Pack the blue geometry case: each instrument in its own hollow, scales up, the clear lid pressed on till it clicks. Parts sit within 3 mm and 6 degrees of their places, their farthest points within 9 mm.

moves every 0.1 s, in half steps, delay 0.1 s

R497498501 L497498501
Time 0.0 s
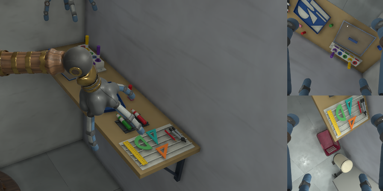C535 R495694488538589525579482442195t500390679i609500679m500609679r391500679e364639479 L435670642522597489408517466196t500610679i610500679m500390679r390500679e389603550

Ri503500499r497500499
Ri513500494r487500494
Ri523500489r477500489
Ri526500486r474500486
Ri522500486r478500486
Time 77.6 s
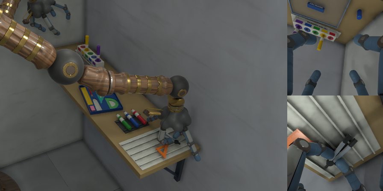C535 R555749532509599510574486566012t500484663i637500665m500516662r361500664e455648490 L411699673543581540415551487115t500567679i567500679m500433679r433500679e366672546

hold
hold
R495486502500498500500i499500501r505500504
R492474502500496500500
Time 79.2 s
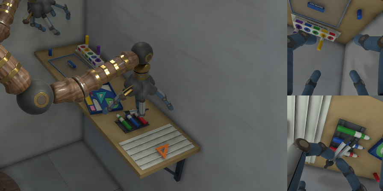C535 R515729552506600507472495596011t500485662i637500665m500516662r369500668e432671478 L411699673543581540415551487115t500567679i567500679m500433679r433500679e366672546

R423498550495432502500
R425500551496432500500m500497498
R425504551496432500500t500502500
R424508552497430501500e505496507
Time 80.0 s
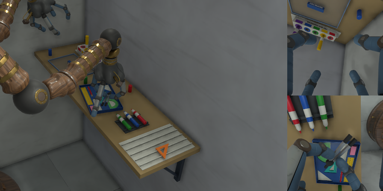C535 R482733575501600503402500521011t500485663i637500665m500515663r369500668e431671482 L411699673543581540415551487115t500567679i567500679m500433679r433500679e366672546

R451540542500452500500
R466540529502466501500
R481534515502480501500
R491522504500492500500
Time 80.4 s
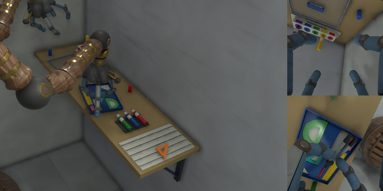C535 R473742583499600502401500487011t500485663i637500665m500515663r369500668e431671486 L411699673543581540415551487115t500567679i567500679m500433679r433500679e366672546

R497510501
hold
R498498499
hold
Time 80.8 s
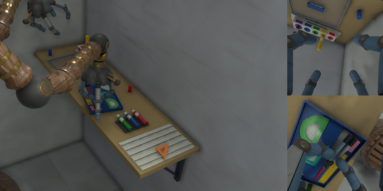C535 R473744584499600502401500486011t500485663i637500665m500515663r369500668e431671487 L411699673543581540415551487115t500567679i567500679m500433679r433500679e366672546

hold
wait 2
R501498498
hold
hold
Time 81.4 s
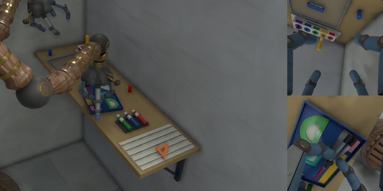C535 R473744584499600502401500486011t500485663i637500665m500515663r369500668e431671486 L411699673543581540415551487115t500567679i567500679m500433679r433500679e366672546

hold
R498500499500494500500
R497500501500488500500t500501499i501500499r499500500
R499502502500486500500r498500499
R499506502500486500500i502500498r498500499
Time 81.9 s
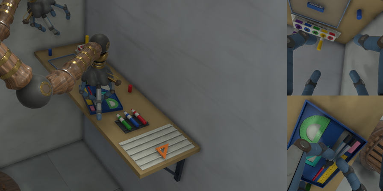C535 R473745584499600502402500480011t500485663i637500665m500515663r368500668e432670487 L411699673543581540415551487115t500567679i567500679m500433679r433500679e366672546

R498510499500488500500r498500499
R498510499500492500500
R498510499i505500496r498500499
R497510501
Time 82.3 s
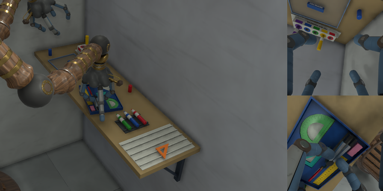C535 R473747584499600502404499472011t500485663i635500667m500515663r365500667e432670487 L411699673543581540415551487115t500567679i567500679m500433679r433500679e366672546

R496506500m499498498r499500499
R496502498i503500498
Rt500501500i501500500m500499500
Rt500499500i499500501m501500500
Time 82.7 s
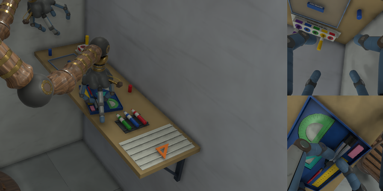C535 R473749584499600502404499473011t500485663i638500665m500516663r364500666e432670487 L411699673543581540415551487115t500567679i567500679m500433679r433500679e366672546

Rt500498500m500501500
Rt500497500m500502500r500500501
Rm500502500
Ri502500498r498500498
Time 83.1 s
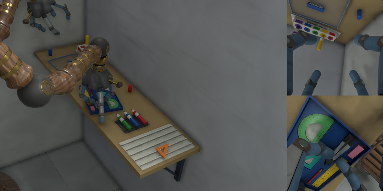C535 R473749584499600502404499473014t500483663i636500666m500517663r364500666e432670487 L411699673543581540415551487115t500567679i567500679m500433679r433500679e366672546

Rr498500498
hold
Ri504500497r496500497
Ri506500495r494500496
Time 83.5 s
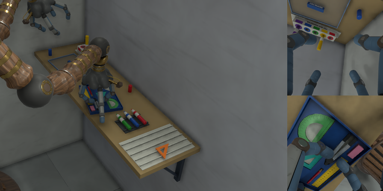C535 R473749584499600502404499473016t500482663i639500664m500518663r362500664e432670487 L411699673543581540415551487115t500567679i567500679m500433679r433500679e366672546

R498496499i506500495r494500495
R503490495r495500496
R511482488501502498500i503500497
R526478473500506500500
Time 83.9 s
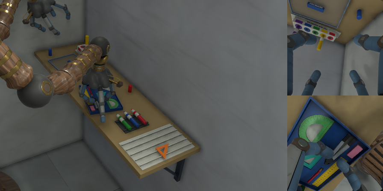C535 R474747583499600502404500473016t500482663i645500659m500518663r354500658e432670486 L411699673543581540415551487115t500567679i567500679m500433679r433500679e366672546

R544476456500508500500t500503500m500497500r500500499
R564476439500510500500t500502499i501500500m500496498
R579480424499514502500t500507495i495500504m500489492r503500502
R587484417499516502500t500502499i499500500m500497498r497500497
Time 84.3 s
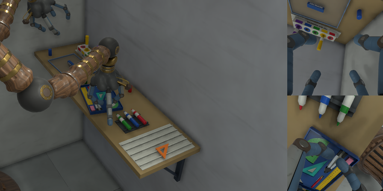C535 R488742570499600502402499481008t500485662i646500658m500513661r359500662e435669479 L411699673543581540415551487115t500567679i567500679m500433679r433500679e366672546

R590488417498516499500t500505497i497500502m500494496r498500498
R590490417498516499500t500498502i505500495m500502503r494500494e530476469
R588492416498516499500t500498503i507500494m500504504r494500494
R588494416498516499500t500497503
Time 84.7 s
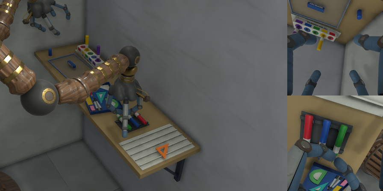C535 R508740551499600502400499494005t500487662i640500663m500511661r360500663e440665471 L411699673543581540415551487115t500567679i567500679m500433679r433500679e366672546

R588496416498516499500m500503502
R589496418498516499500
R587498417498514499500
R586502419497514496500
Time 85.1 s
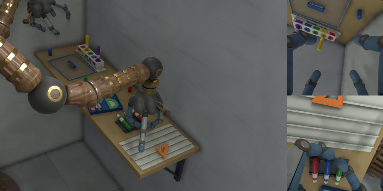C535 R528740532498600501400498505009t500485663i646500658m500514663r360500663e447658468 L411699673543581540415551487115t500567679i567500679m500433679r433500679e366672546

R583504422497516496500
R569504435499514497500
R554506450499510497500
R533508468
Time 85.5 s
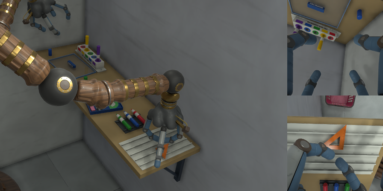C535 R545742517499600501401499515009t500485663i646500658m500514663r360500663e454650469 L411699673543581540415551487115t500567679i567500679m500433679r433500679e366672546

R517506482499504497500
R504504493
hold
hold
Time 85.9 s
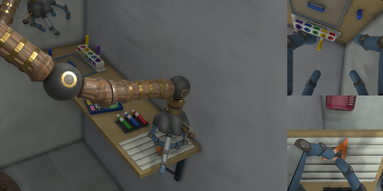C535 R548744515500600500401500517009t500485663i646500658m500514663r360500663e456649470 L411699673543581540415551487115t500567679i567500679m500433679r433500679e366672546

hold
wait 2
R496496503
hold
hold
